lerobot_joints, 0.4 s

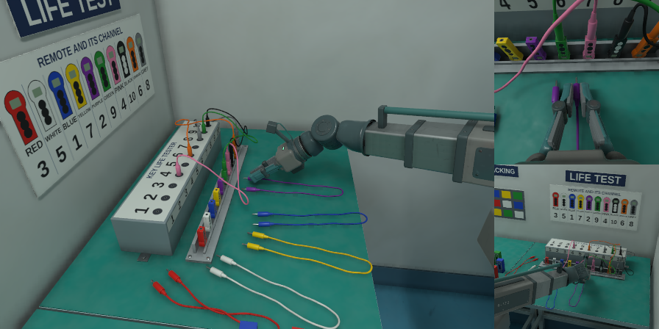R joints -58 80 69 69 43 -40 123, 360 683 31, -1 80 -59, 100 2 0, 10. Torso joints 579. Base. Camera -385 571 538, 83 15 -53, 16 -99 -4
{"j1.pos": -57.9, "j2.pos": 80.1, "j3.pos": 69.5, "j4.pos": 69.5, "j5.pos": 43.2, "j6.pos": -39.9, "j7.pos": 123.0, "grip.pos": 11, "t1.pos": 578.9, "forward.pos": 0.0, "left.pos": 0.0, "turn_left.pos": 0.0}

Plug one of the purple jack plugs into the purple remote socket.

{"j1.pos": -61.1, "j2.pos": 94.2, "j3.pos": 108.8, "j4.pos": 108.7, "j5.pos": 16.0, "j6.pos": -71.6, "j7.pos": 143.6, "grip.pos": 0, "t1.pos": 578.9, "forward.pos": -0.2, "left.pos": 0.0, "turn_left.pos": 0.0}
